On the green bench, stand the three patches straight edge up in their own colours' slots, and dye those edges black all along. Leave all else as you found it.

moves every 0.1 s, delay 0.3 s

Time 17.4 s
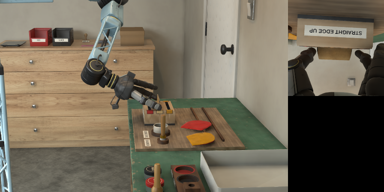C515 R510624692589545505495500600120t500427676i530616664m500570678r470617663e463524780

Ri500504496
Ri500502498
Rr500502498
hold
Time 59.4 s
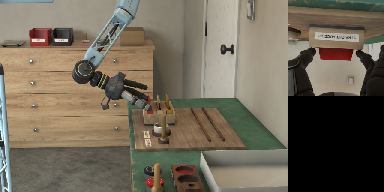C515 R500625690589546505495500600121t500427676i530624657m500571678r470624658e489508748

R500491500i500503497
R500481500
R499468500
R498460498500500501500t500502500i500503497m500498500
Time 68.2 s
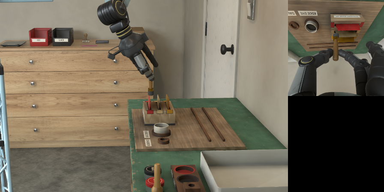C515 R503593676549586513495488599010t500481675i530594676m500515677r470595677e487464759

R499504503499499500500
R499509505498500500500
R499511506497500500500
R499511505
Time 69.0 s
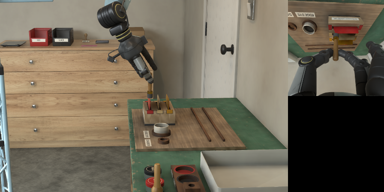C515 R503597678549586511494491599010t500481675i530594676m500515677r470595677e485468762

R499501508
R499500514e492499515
R499500518e490498518
R499501520e489497519
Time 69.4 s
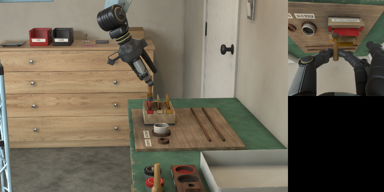C515 R503599678549586510494491599010t500481675i530594676m500515677r470595677e485468762

R499501520e490494515
R499501520500500500500
R500501520
R499500521
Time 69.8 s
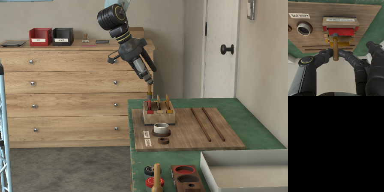C515 R503599685549586510494491599010t500482675i530594676m500515677r470595677e481467769

R499496521498500500500
R499491521496500500500
R499493524492500499500
R499499524489500499500
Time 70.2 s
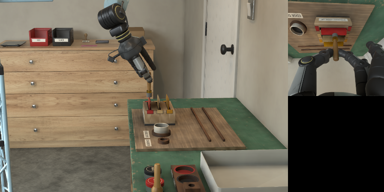C515 R502598693549586510494492600010t500482675i530594676m500515677r470595677e476463776

R499506517491500500500
R499509508
R500507500
R501503498
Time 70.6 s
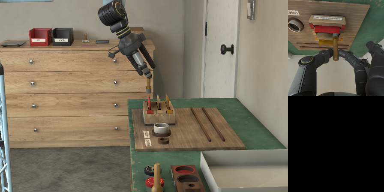C515 R502597702550587500494504600010t500482675i530594676m500515677r470595677e463461791

R500500494
R501500487
R502501481
R502501480e511512490
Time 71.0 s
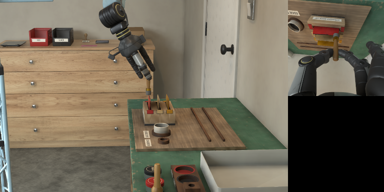C515 R502599703550587498494505600010t500482675i530594676m500515677r470595677e463462791

R500501481e510513491
R500501481e511512489
R502501480e513508486
R502501480e513507485
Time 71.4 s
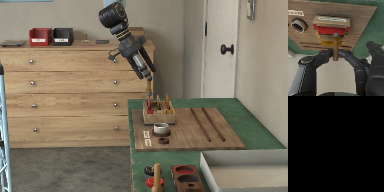C515 R502599696550587498494505600010t500481675i530594676m500515677r470595677e468466786

R501495480
R502490477500500500500
R507489467502500500500
R511493456504500500500
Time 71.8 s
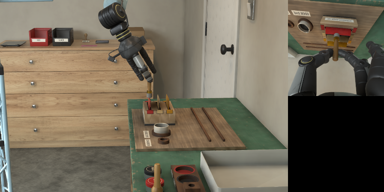C515 R502598688550587499494505600010t500481675i530594676m500515677r470595677e473468781

R514495447505500500500e535507442
R514495443506500500500e534507438
R514494443506500500500e530507436
R514497444506500500500
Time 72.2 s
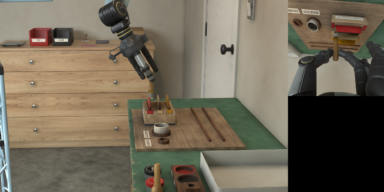C515 R506595674550587501495502600010t500481675i530594676m500515677r470595677e484468763

R511511454505500500500
R508526466503500500500
R504539483
R502543494e503534487
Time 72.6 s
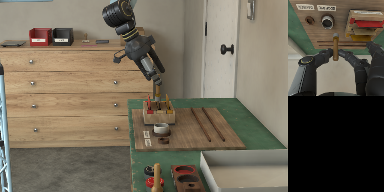C515 R512594651550586509494493600010t500481675i530594676m500515677r470595677e495471738

R500540500e500533495
R499533501e499528496
R500526501
R500521501500500500500
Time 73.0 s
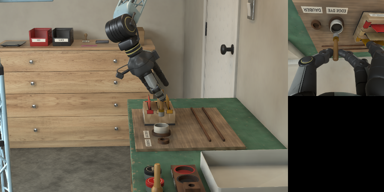C515 R513609644549586511494491599010t500481675i530594676m500515677r470595677e497484730

R500511501
R499504500
hold
hold
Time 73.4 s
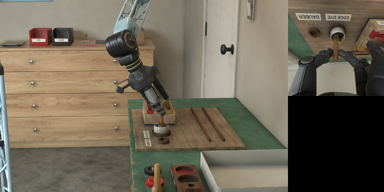C515 R513619644550586511494491599010t500481675i530594676m500515677r470595677e497491728

hold
R500492501
R500483501
R500473500
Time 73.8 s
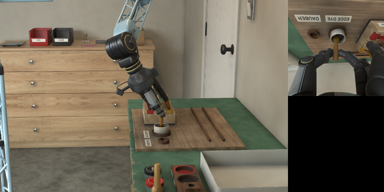C515 R513620644550586511494491599010t500481675i530594676m500515677r470595677e497491728

R500465500
R500456500e499470509
R500453505
R499461519
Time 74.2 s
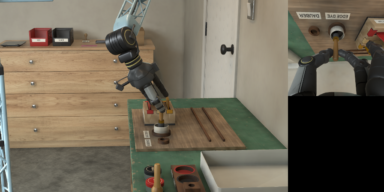C515 R513612644550586511494491599010t500481675i530594676m500515677r470595677e497483730

R500474534
R499490546e486481543
R499501551e483491547
R499506550
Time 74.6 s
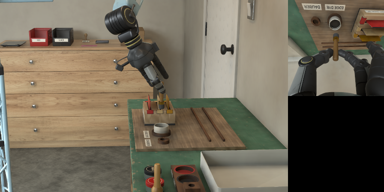C515 R513595649550586511494491599010t500481675i530594676m500515677r470595677e495470739

R499507546500500500500
R500505536
R499506526
R500507514
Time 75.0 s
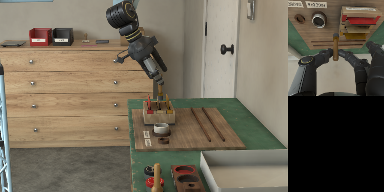C515 R513595669550586511494491599010t500481675i530594676m500515677r470595677e488466757

R500508505
R500506501
R500503501
R500500507
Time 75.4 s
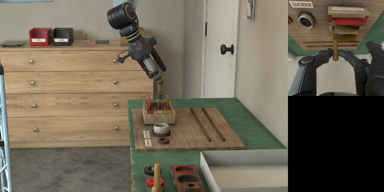C515 R512598678550586510495491599010t500481675i530594676m500515677r470595677e485466762

R499500513
R499500518
R499501519e490498518
R499501520
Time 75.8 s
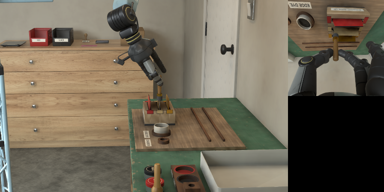C515 R512599680550586510494491599010t500481675i530594676m500515677r470595677e484466764

R499501520
R499501520
R499500519
R499495520498500500500
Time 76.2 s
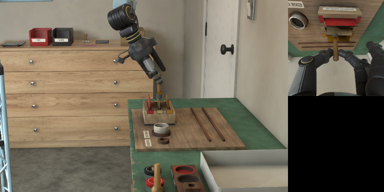C515 R512598688550586510494491599010t500482675i530594676m500515677r470595677e480464771

R499491521496500500500
R499493524492500500500
R498500523488500499500
R499506517491500499500
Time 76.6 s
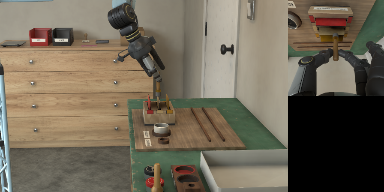C515 R512597696550586509494493600010t500481675i530594676m500515677r470595677e473460778

R499509508
R500507500
R500503497
R500500494
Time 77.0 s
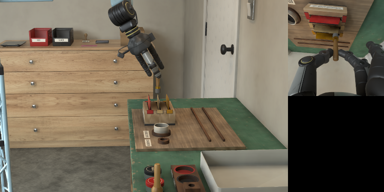C515 R511597704550586498494505600010t500481675i530594676m500515677r470595677e463461790

R501500487e506508496
R502500482e509509492
R501501480e512507489
R500501480
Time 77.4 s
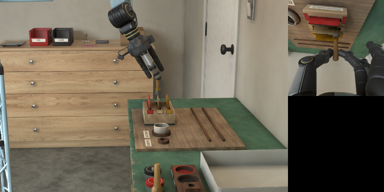C515 R511599702550586498494505600010t500481675i530594676m500515677r470595677e465463789

R501501480
R501501480
R501500481
R501495480
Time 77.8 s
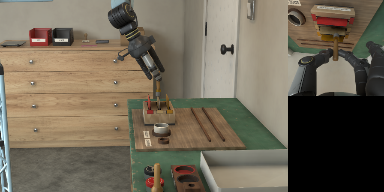C515 R511599694550586499494505600010t500481675i530594676m500515677r470595677e470465784

R502490478
R502489467502500500500
R501492456504500500500e529505458
R501495446505500501500
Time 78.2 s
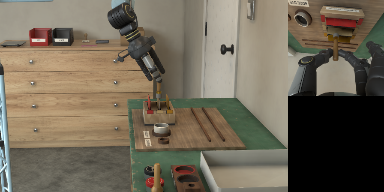C515 R512597686550586499494505600010t500481675i530594676m500515677r470595677e475466778

R502495442506500501500
R501495441506500500500
R501498442506500500500e527509434
R501511453505500500500e520519445
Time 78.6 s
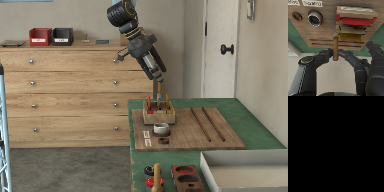C515 R513594668550587503494500600010t500481675i530594676m500515677r470595677e488467757

R501526466503500500500e514529458
R500539483e508534474
R500543494e503534484
R499541500500500500500e501530494
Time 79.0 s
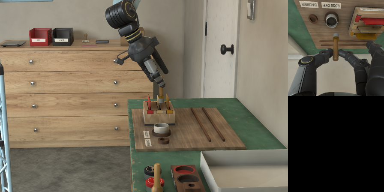C515 R513596647549586510494492599010t500481675i530594676m500515677r470595677e496475734

R500531501e500523494
R500527501e499521498
R500521501
R500511501
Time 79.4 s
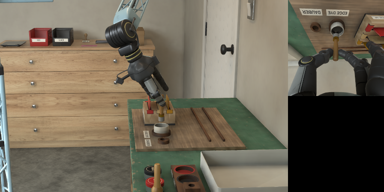C515 R513613644549586511494491599010t500481675i530594676m500515677r470595677e497487729

R499504500
hold
hold
hold
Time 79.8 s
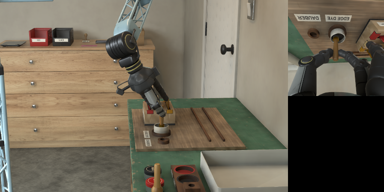C515 R513620644549586511494491599010t500481675i530594676m500515677r470595677e497491728

R500492500
R500482500
R500471500
R500464501
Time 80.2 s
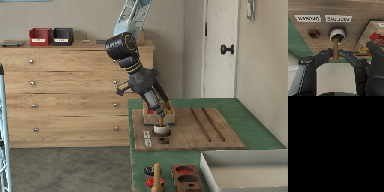C515 R513620644549586511494491599010t500481675i530594676m500515677r470595677e497490729

R500456501
R501452505e497463515
R505461519e493467525
R509476536e488475538
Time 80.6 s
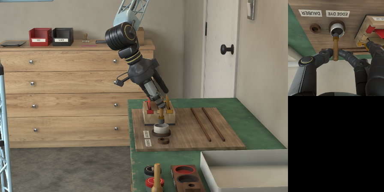C515 R513607645549586511494491599010t500481675i530594676m500515677r470595677e497479731

R513492547500500500500
R513501550
R513504550
R511506547
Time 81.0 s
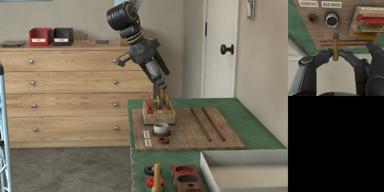C515 R515594654549586511494491599010t500481675i530594676m500515677r470595677e493468744

R509506538
R507506526e489501523
R504508513e495505512
R501509505
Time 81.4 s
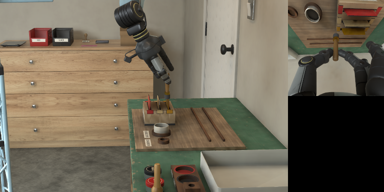C515 R521596674549586510494491599010t500481675i530594676m500515677r470595677e486464759

R500506501
R500502501
R500500507
R499500514
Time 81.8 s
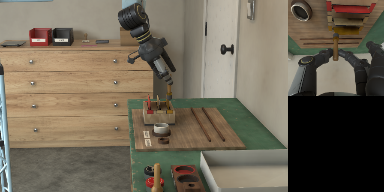C515 R522599679549586510494491599010t500481675i530594676m500515677r470595677e485466762

R499500518
R499500519
R499501519
R499501520
